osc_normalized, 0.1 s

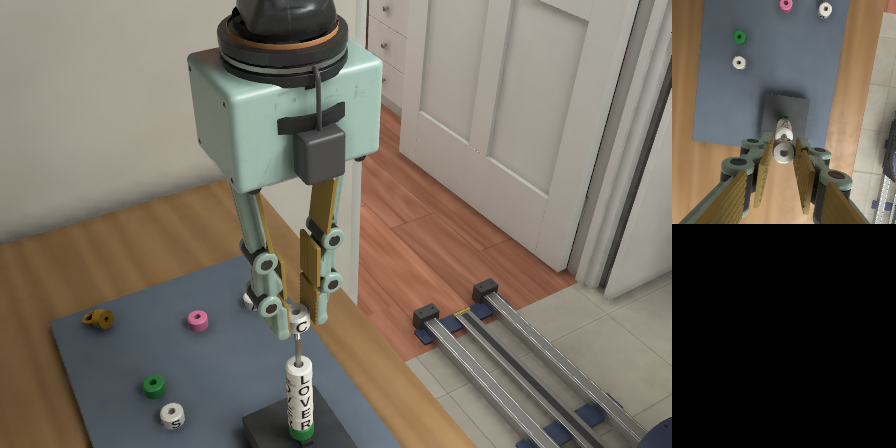R 888 -211 1080, 0 0 -100, -100 1 0, 25. Base. Camera 1092 204 1526, -40 -68 -61, -86 51 0

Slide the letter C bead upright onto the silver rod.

[-0.002, 0.000, -0.020, 0.000, 0.000, 0.000, 0.99, 0.000, 0.000, 0.000]
